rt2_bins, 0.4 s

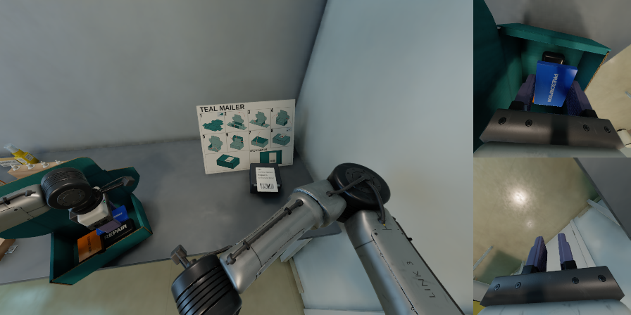R 250 40 898, 0 0 -100, 86 -50 0, 22. L 439 391 865, -1 0 -100, -80 -61 0, 54. Head 0 47. Camera 240 0 1355, 68 0 -73, 0 -100 0

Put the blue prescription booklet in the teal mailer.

0 128 128 128 128 128 128 194 125 130 92 128 128 128 113 128 128
